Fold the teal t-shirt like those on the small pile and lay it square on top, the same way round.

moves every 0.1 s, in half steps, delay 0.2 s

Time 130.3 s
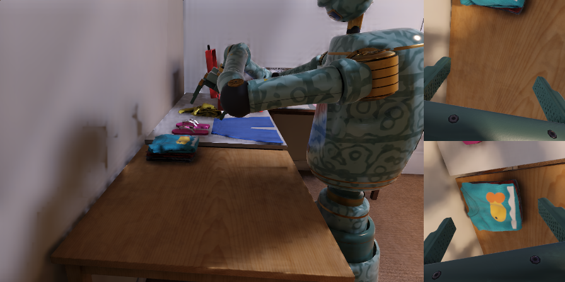C520 R499558548453588503588547494110e580542581 L496555482453588503588547495110e517529412

R501498498
hold
hold
hold
hold
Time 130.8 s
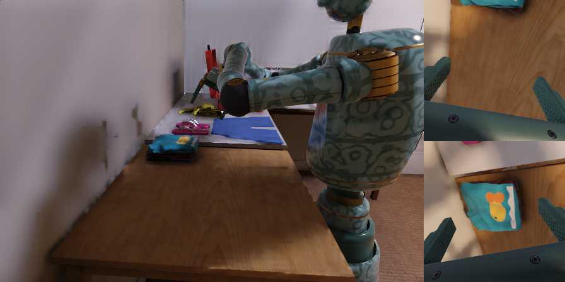C520 R499558548453588503588547495110e580542581 L496555482453588503588547495110e517529412

hold
hold
hold
hold
hold
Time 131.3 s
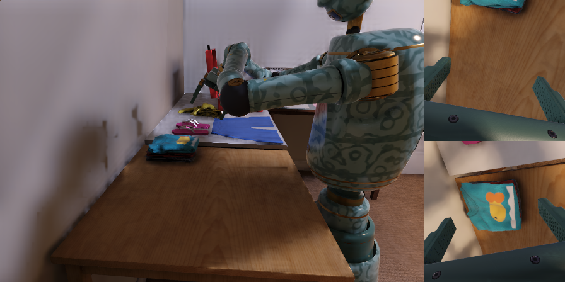C520 R499558548453588503588547495110e580542581 L496555482453588503588547495110e517529412

done
